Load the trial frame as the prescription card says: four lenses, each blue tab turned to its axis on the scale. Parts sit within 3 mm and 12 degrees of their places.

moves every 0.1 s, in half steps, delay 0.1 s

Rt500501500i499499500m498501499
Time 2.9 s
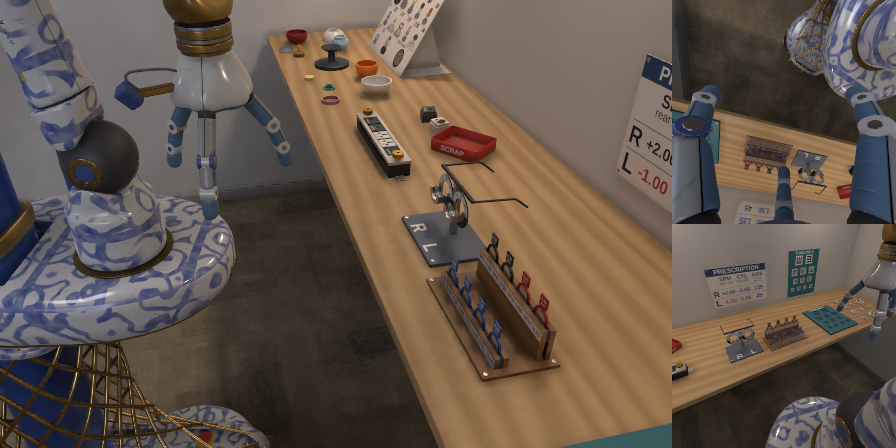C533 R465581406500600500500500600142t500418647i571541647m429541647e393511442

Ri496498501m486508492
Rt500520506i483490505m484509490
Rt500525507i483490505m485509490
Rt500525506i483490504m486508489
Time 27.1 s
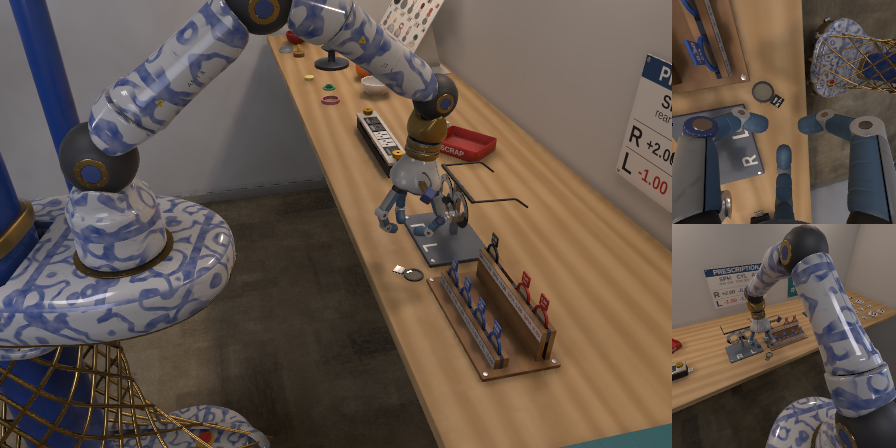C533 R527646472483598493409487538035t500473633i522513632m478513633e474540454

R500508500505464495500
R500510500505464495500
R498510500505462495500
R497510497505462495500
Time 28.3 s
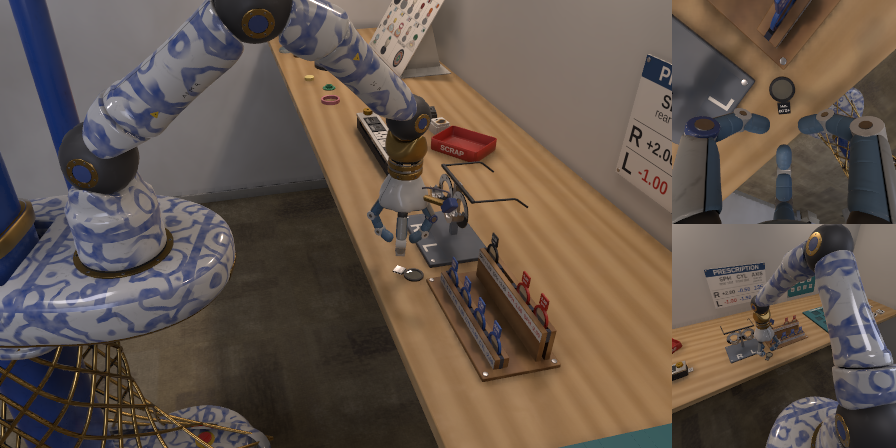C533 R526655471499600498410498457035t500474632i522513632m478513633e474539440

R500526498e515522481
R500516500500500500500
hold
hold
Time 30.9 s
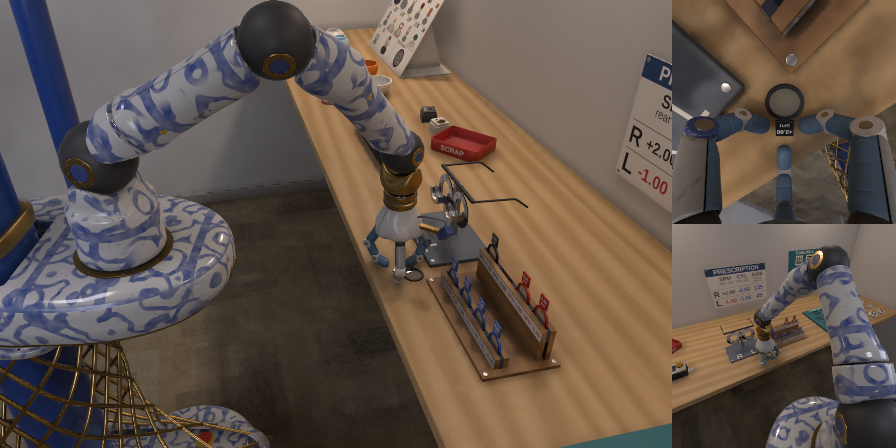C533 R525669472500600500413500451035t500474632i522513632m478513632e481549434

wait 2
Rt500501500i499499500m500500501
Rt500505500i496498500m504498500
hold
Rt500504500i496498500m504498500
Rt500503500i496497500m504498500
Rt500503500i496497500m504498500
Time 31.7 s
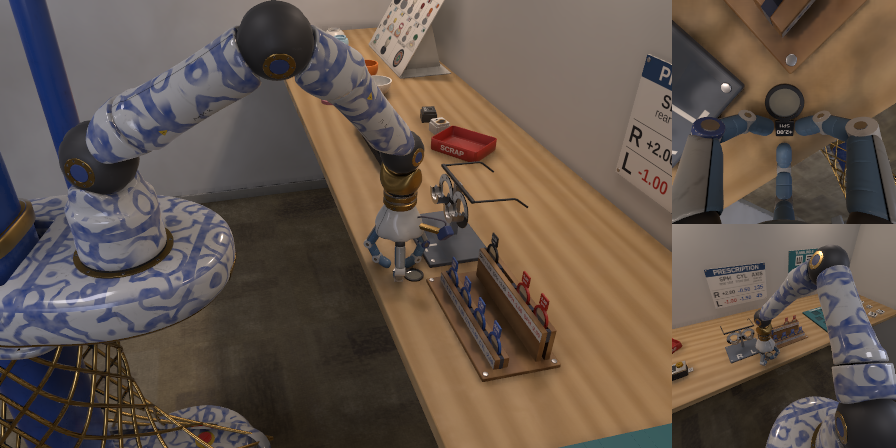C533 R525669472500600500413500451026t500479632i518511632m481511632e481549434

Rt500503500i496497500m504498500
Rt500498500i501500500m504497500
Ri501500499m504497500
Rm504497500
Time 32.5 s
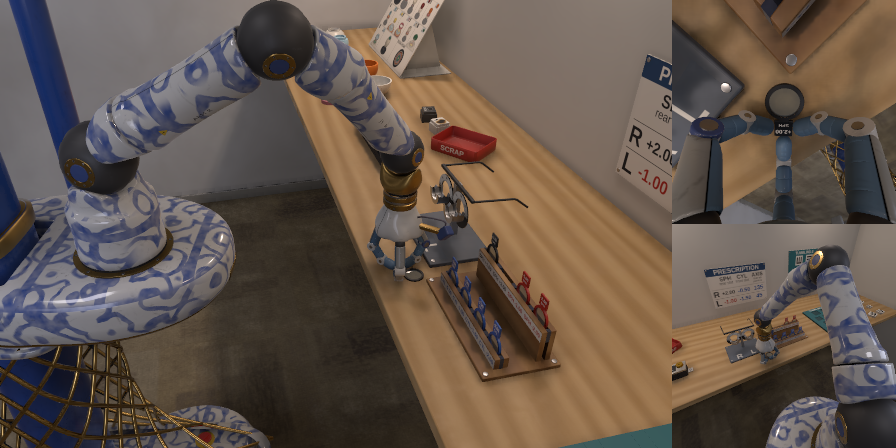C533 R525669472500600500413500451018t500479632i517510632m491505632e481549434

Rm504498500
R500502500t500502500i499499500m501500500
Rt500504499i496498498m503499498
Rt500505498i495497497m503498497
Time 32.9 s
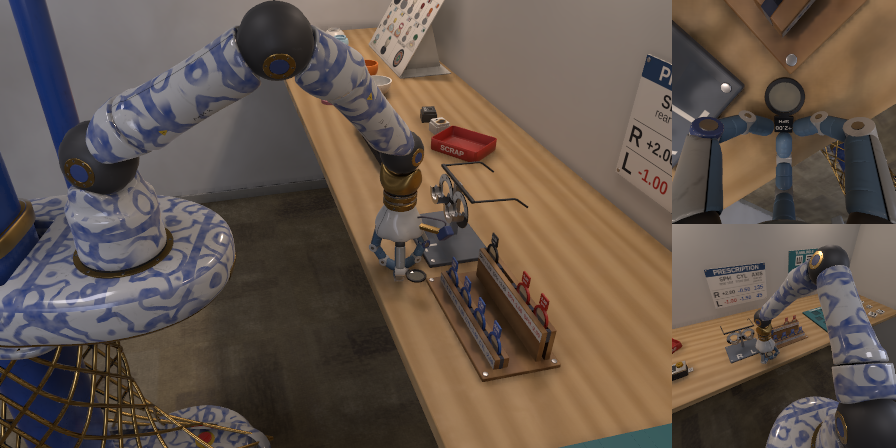C533 R525669472500600500413500451015t500479632i517510632m495503632e481549434

Ri495497498
R498502500
hold
Rm502499499
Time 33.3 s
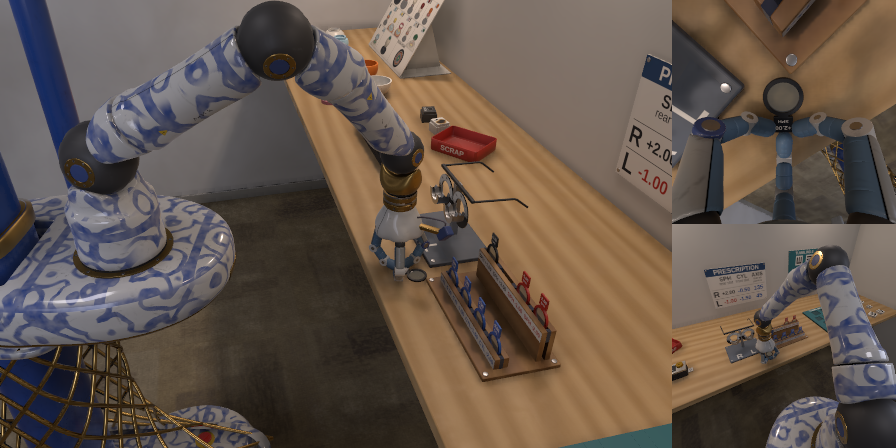C533 R525669472500600500413500451012t500481632i516509632m496503631e481549435

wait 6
R500494500
R500486500
R500480498t500503499i497496497m501500499
R500480500i498497498m501500500
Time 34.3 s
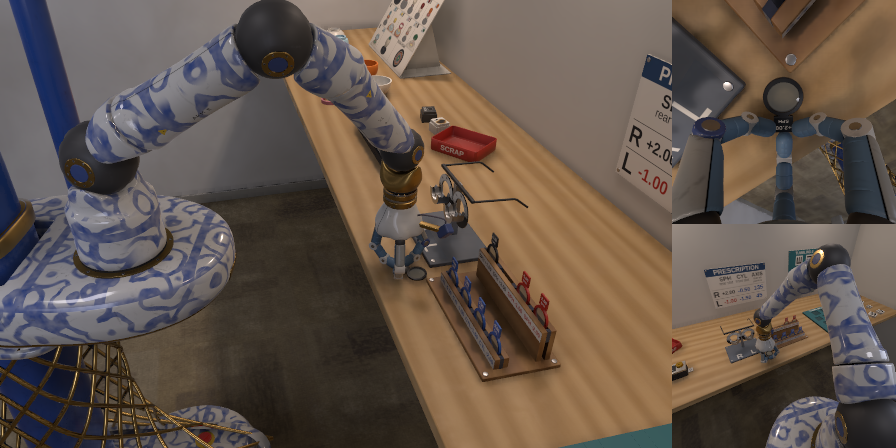C533 R525667471500600500413500451012t500481632i515510633m496503631e480549434

R500480500t500502499m500499500
R500482500i497496497
R500488500
hold
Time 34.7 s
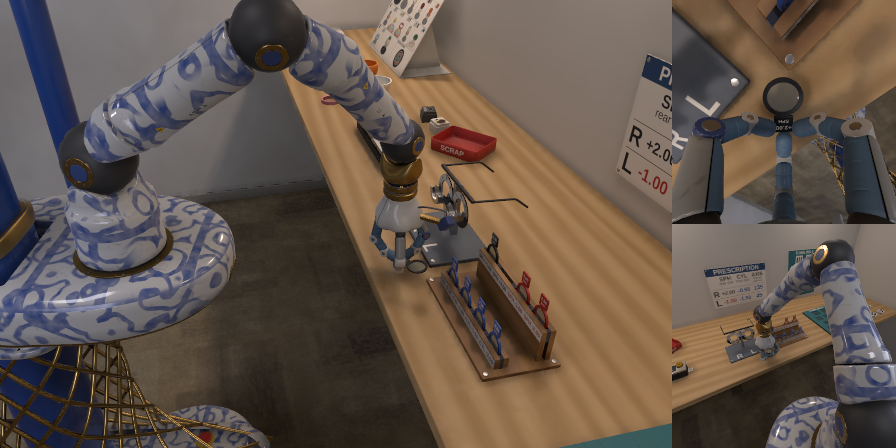C533 R525664471500600500413500451012t500481632i515510632m496502631e479546434

Rm501501500
Rt500503499
R500498500m502499498
R500484500
R498466500m501499499e487486485
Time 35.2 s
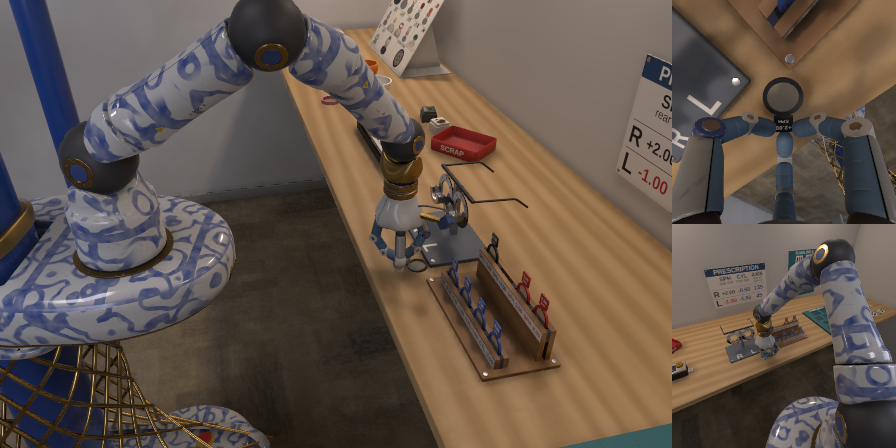C533 R525663472500600500413500451012t500481632i515510632m496503631e478546434

R498450500504504499500e481482469
R500442498511510498500i496496497e476480461
R500446498519516498500e474484446
R501454496525522498500i496495496e472490438
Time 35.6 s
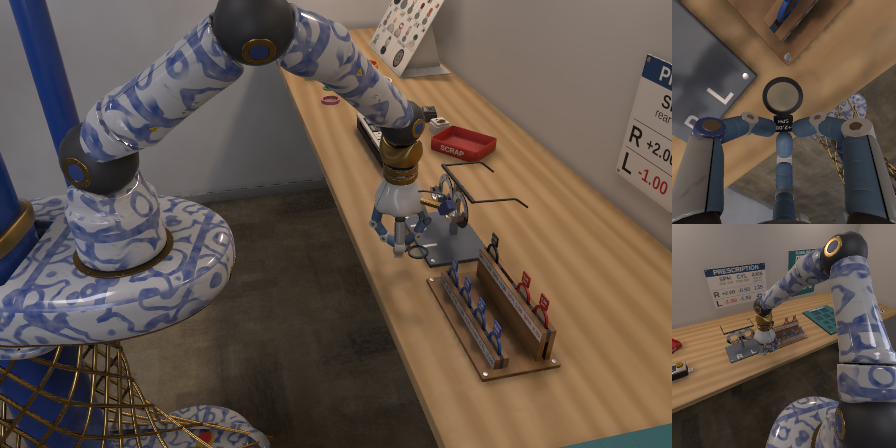C533 R525654472501600503411503454012t500481632i516509632m496503631e474542428

R501460496529524499500e470494435
R500464498529526499500e471502431
R500468498530526497500m502499499e470502435
R502468499530526497500e470500446
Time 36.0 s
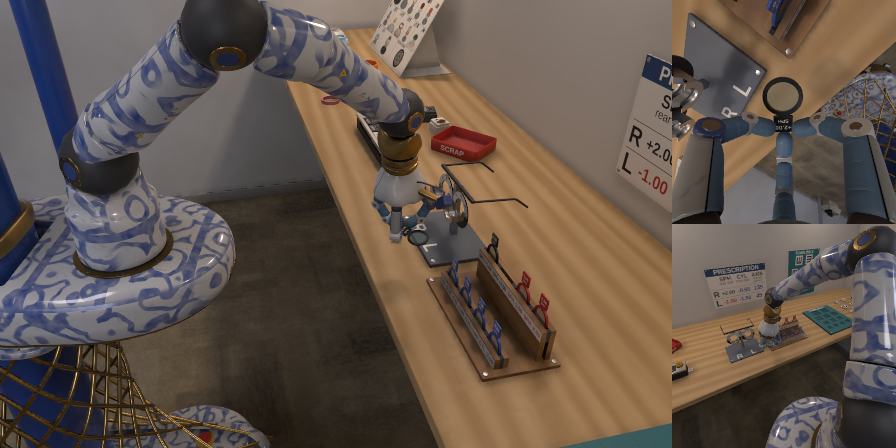C533 R525645472505597522405512471012t500481632i515509632m496503631e468540415

R501470502530524497500e471504448
R501474504530526497500e473514442
R501476504530526497500e474516446
R501476504530524497500e474514455
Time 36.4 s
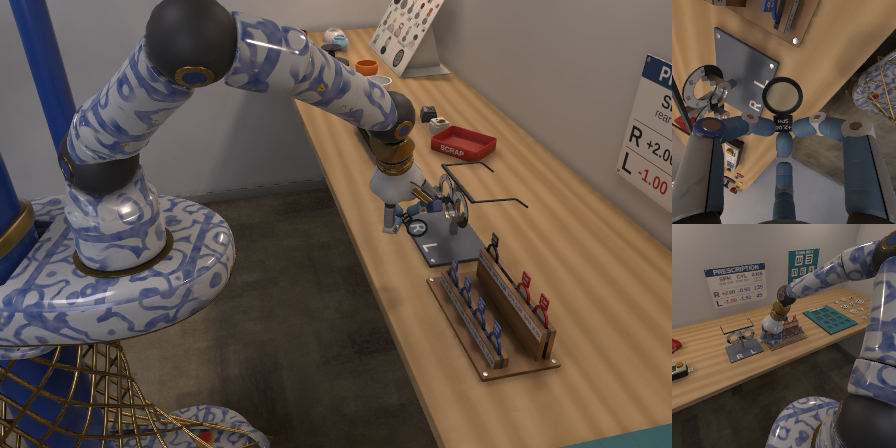C533 R526638473514591540402519493012t500481632i516509632m496503631e461541404

R503476507530524497500e474512461
R504478509530526497500e478512464
R505480512530526497500
R505482512528526496500
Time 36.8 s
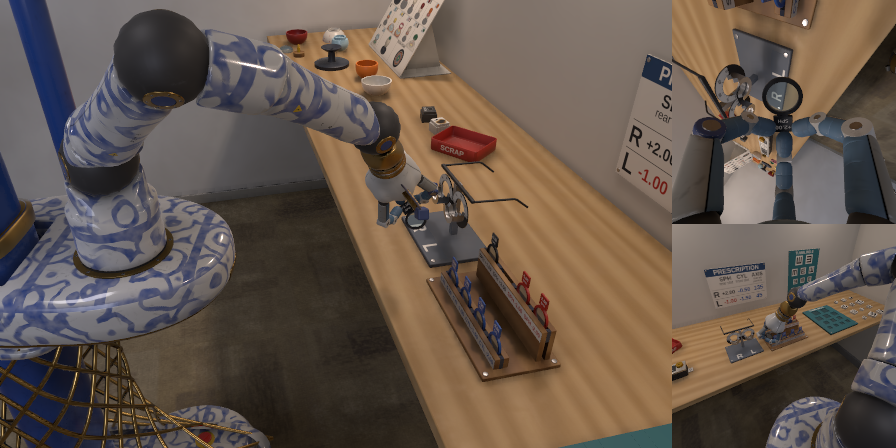C533 R527633474525580554403520515012t500481632i516509632m496503631e456543396

R505486514528524496500
R505486515530524497500
R505488515530524497500
R504488517528526496500
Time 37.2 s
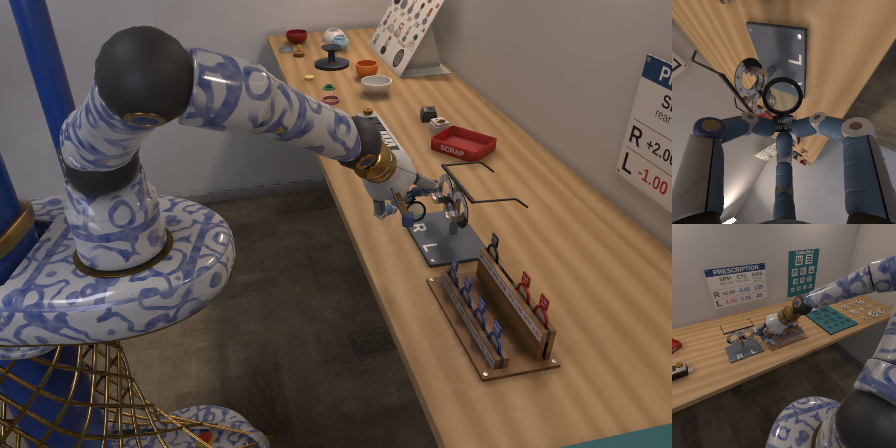C533 R529629478538567564409517537012t500481632i516509632m496503631e453546390

R506490520528526496500
R506492520530526497500t500504498i496495497m501500499
R506494520530524497500
R508494520528524496500
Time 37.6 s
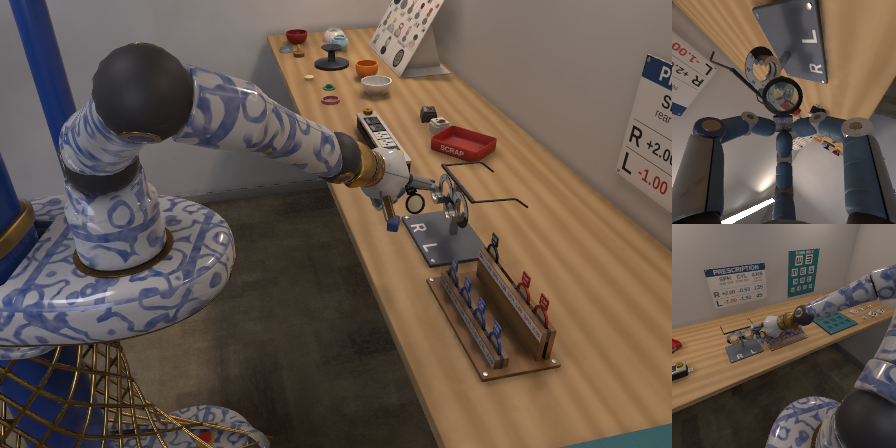C533 R530626482553552567418510557012t500481632i516509632m496503631e453550387

R507496522528526494500
R507498522528526494500
R507498524528526496500e533550498
R507498524528526496500e537556499
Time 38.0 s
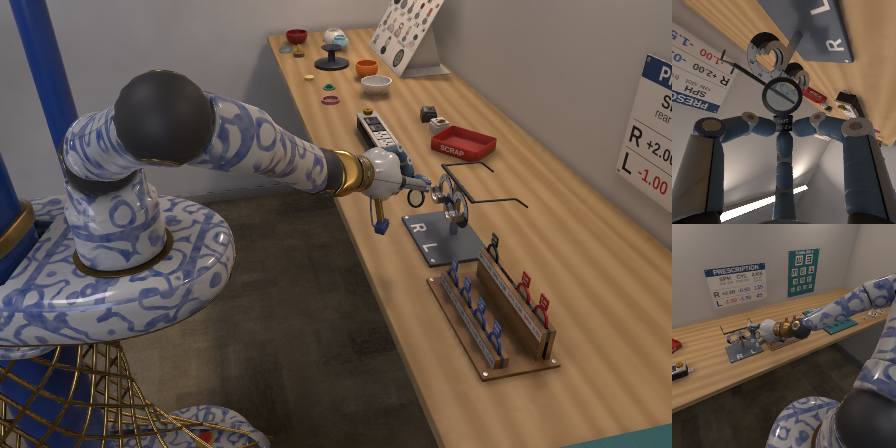C533 R532625486567536565430499572012t500482632i516509632m496503631e458556386

R507498524528526496500
R506498526530526497500
R508498527530526497500
R510496527528526494500
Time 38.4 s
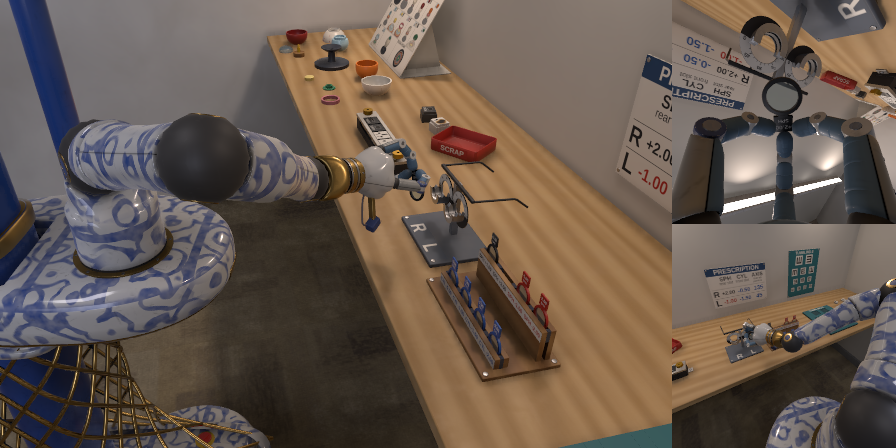C533 R534624491579522558445484582012t500482632i516509632m496503631e466569387

R510498529528526494500e550582532
R511500531528526496500e548584538
R515502530528526496500e546588550
R519506531528526496500
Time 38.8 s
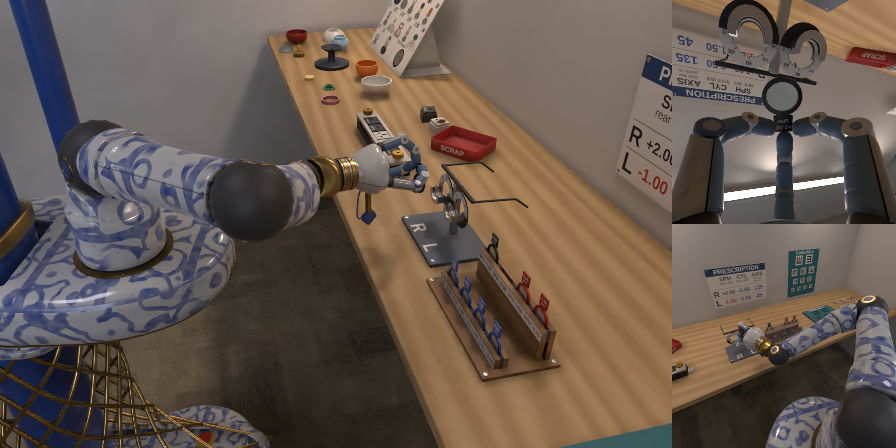C533 R537623496589508545460468586012t500482632i516509632m496503631e477585394

R525510533528526496500
R527514533526524496500m501501500
R525516526517514498500
R520514519
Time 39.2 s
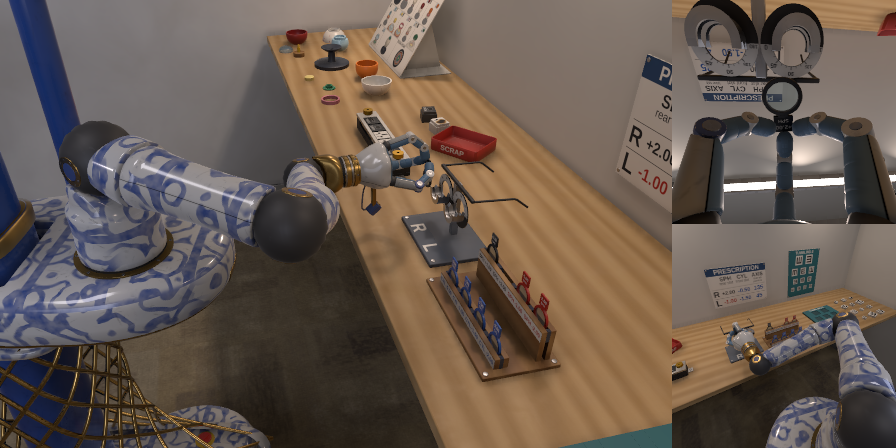C533 R543625503596499528475452584012t500482632i516509633m496503631e485602407

R512508511m501497498
hold
R500500500m501498499
hold
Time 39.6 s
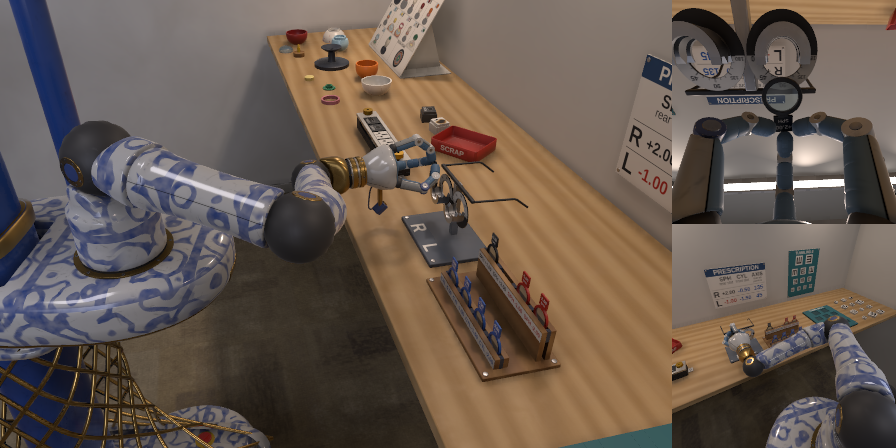C533 R545627505596498526476449583012t500482632i516509633m496503631e487604411

R502500500
R512502503502502499500e500512502
R519506505
R523508506502500499500
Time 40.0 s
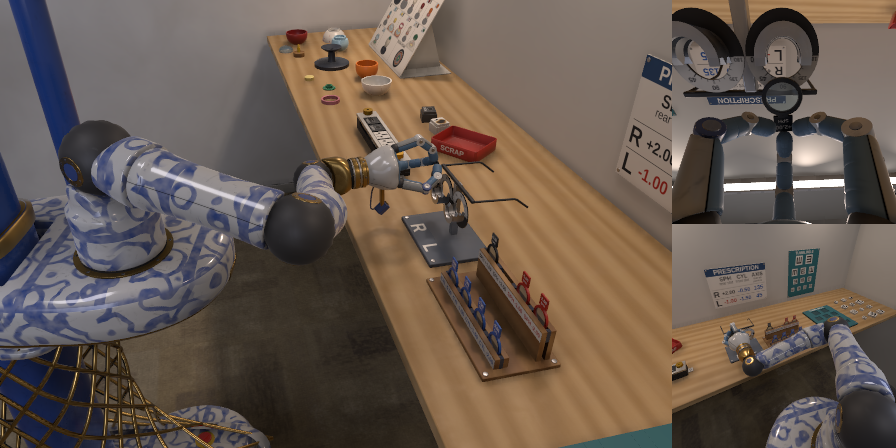C533 R547627505597497525477449583012t500482632i516509633m496503631e487605411

R521508505504498499500m501500499
R514504503
hold
hold
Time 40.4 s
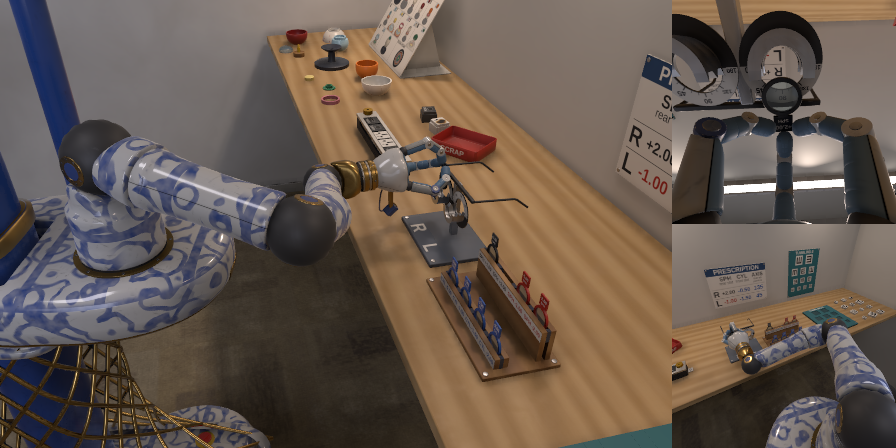C533 R551628506596496526476447581012t500482632i516509633m496503631e487607413

hold
R500506500
R500512500502500500500m502501499
R502514500
R502512500
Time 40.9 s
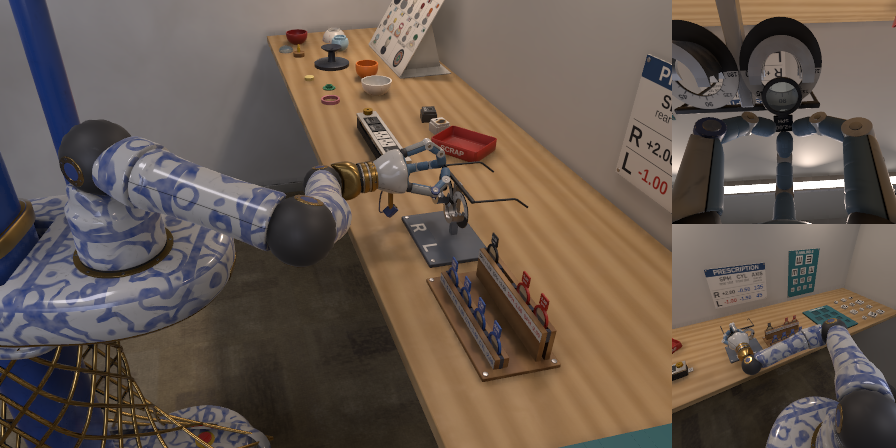C533 R551630506596496526476447581012t500482632i516509633m497503631e487607413

R500512500
R498512500
R498512500e497514497
R500512500
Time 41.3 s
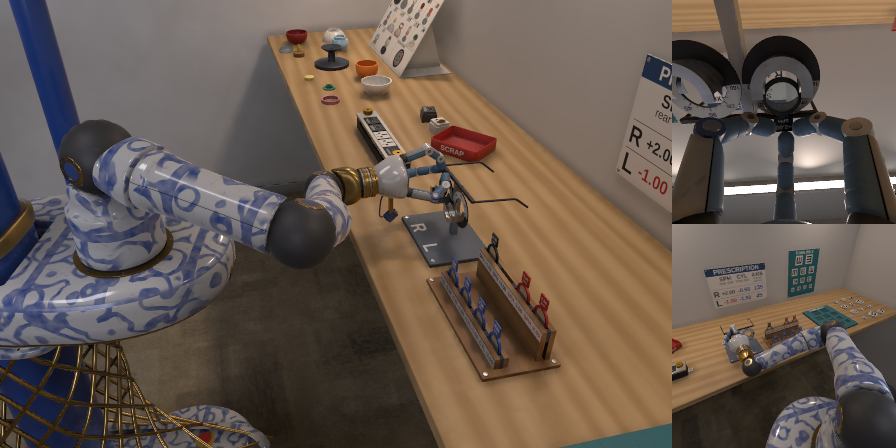C533 R551632506596496526476446581012t500482632i516509633m497504631e487609413

R500512498
R500510500i495495496m501500500
R500506500
hold
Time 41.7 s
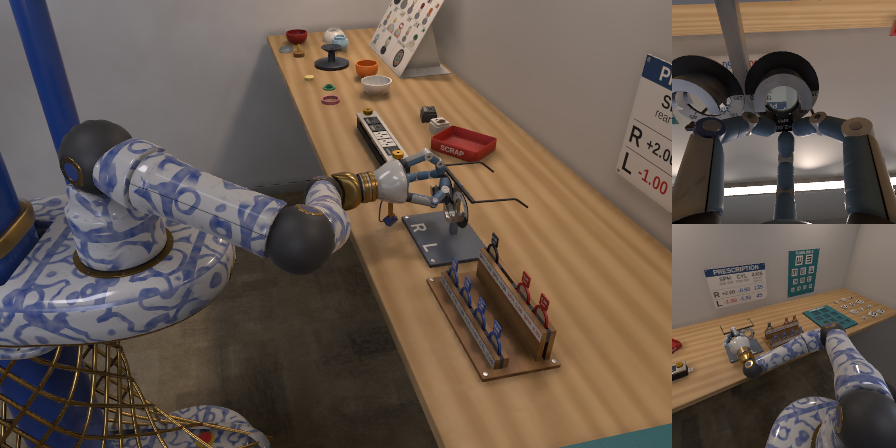C533 R551635506596496526476446581012t500482632i516509633m497504631e486611413

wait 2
Rt500502499i498497498m500499500
Rt500501500i499500500m500500499
Rt500499500i501501500m499501500
Rt500498500i502501500m498501500
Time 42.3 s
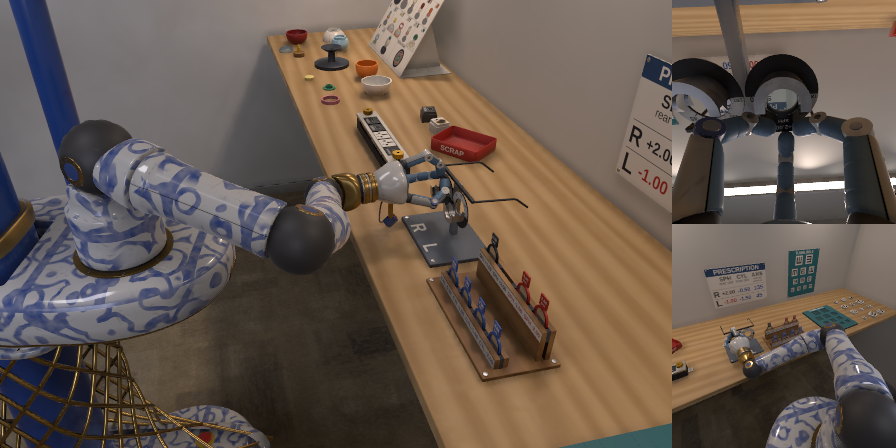C533 R551635506596496526476446581012t500482632i516509633m497504631e486611413

Rt500497500i503501500m497502501
Rt500495500i505502500m492504501
Ri504502500m486506501
Rt500499500i502501500m487505501
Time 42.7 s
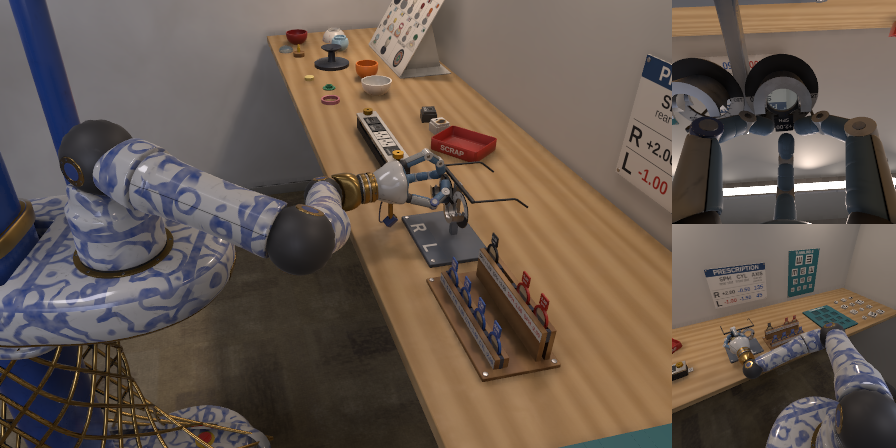C533 R551635506596496526476446581019t500478633i519511633m494507632e486611413

Ri499500500
hold
hold
Rm499500500
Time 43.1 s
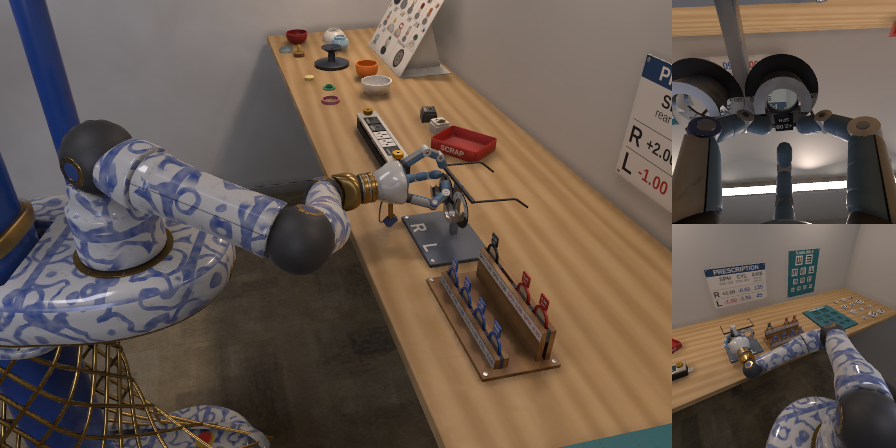C533 R551635506596496526476446581030t500477633i520512633m481512633e486611413

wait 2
R488500497
R479496495
R473482492
R471466491
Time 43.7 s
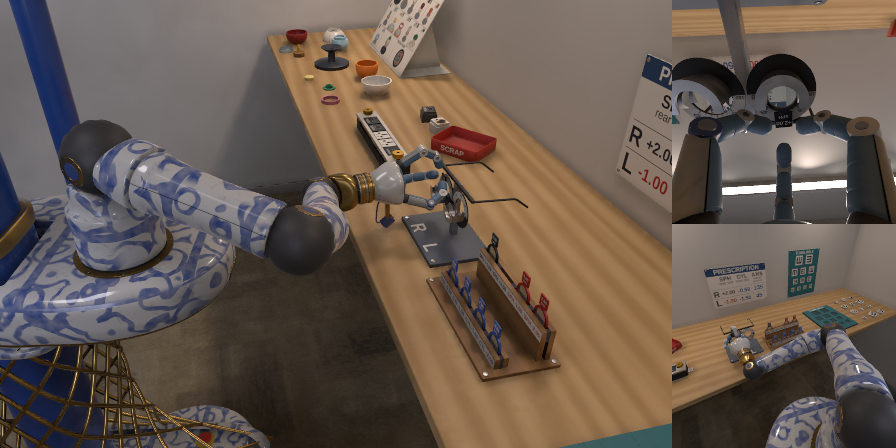C533 R549635506596496526476446581030t500477633i520512633m480511633e486611413

R473446494e497478485
R476432496e499472487
R481432495e500464490
R484438496e500468492
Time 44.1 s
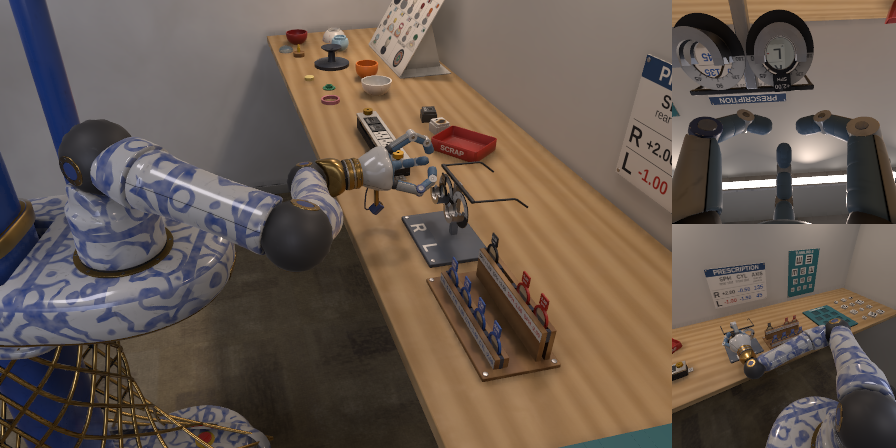C533 R543624505596496526476447581030t500477633i520512633m480511633e486606410

R488454497
R492470498
R496484499
hold
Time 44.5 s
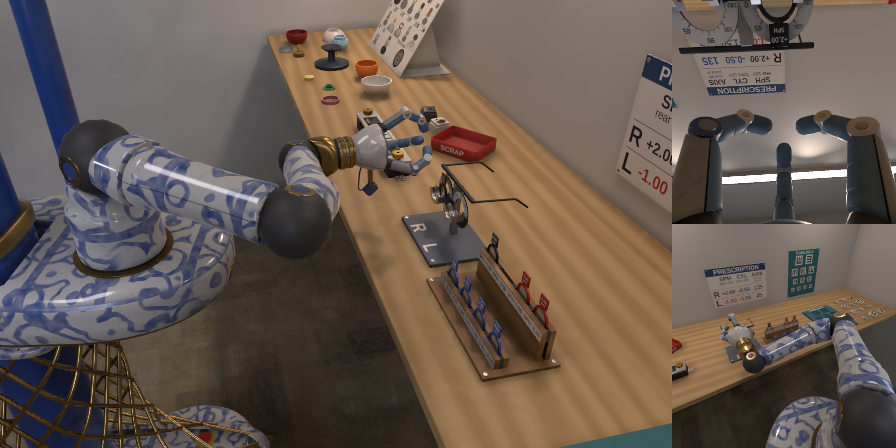C533 R540614504596496526476447581030t500477633i520512633m480511633e486600408

hold
hold
Rt500507502i494496502m498501504
Rm486508505
Rt500505502i494496502m486508505
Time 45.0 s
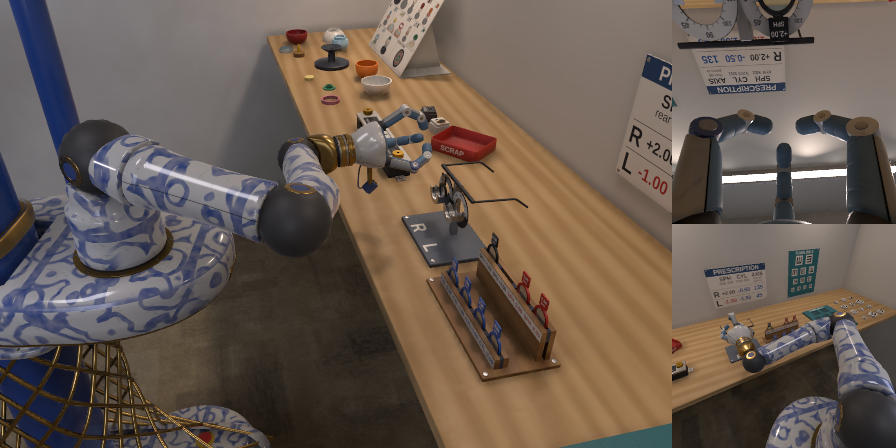C533 R540614504596496526476447581028t500479633i519511633m480512634e486600408

Rt500501502i498499503m486508504
Ri501500504m485509503
Ri502501504m485509501
Rt500500501i503502504m485509500
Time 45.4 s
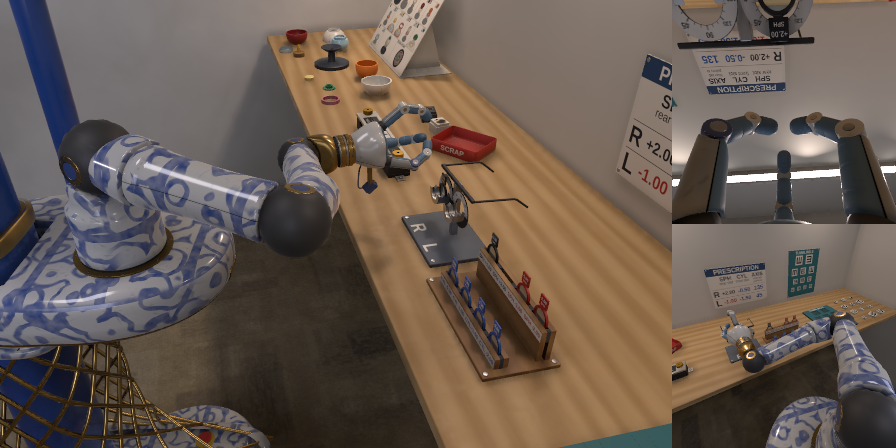C533 R540614504596496526476447581035t500483636i514508637m463522640e486600408

Ri504502504m484509499
Ri504502504m484509498
Ri504502504m487507498
Rt500499502i504503504m490506499
